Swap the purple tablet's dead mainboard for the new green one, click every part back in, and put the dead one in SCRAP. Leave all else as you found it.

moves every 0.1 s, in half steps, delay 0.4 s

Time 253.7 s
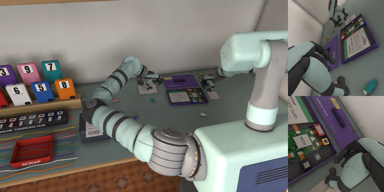C539 R593662474503600493443508582004t515527590i515551591m506536563e670599427 L520650458516598509414518453019t514483590i514438591m506463562e464619379

R519498549505462504500
R522498548506462502500
R522498548504462501500
R520498547504464501500
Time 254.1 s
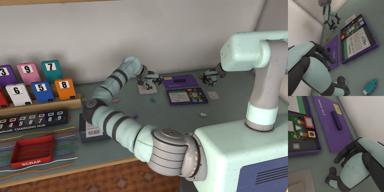C539 R597662484502600495424505565004t515527590i515552592m506537563e670604427 L520650458516598509414518453019t514483590i514438591m506463562e464619379

R517498542506466502500
R513504529504476501500
R506510514502486501500
R503506505
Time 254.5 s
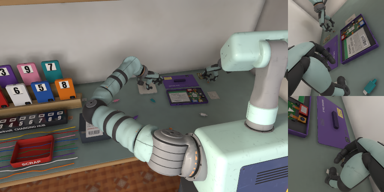C539 R601662496501600498409502541004t515527590i515552592m506537563e664611430 L520650458516598509414518453019t514483590i514438591m506463562e464619379

hold
hold
hold
hold
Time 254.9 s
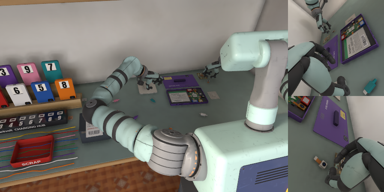C539 R603664502500600499404500526004t515527590i515552592m506537563e657615432 L520650458516598508414518453019t514483590i514438591m506463562e464619379

hold
R499496496
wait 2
R496502486500498500500t500499500
R495506476
R496510478502498501500
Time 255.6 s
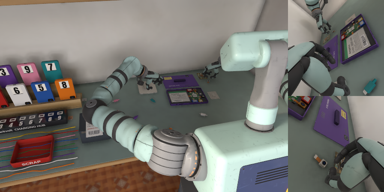C539 R603664502500600500404501527004t515527590i515552592m506537563e657615432 L520650458516598508414518453019t514483590i514438591m506463562e464619379

R498512485
R499510489499498502500
R500506494
hold
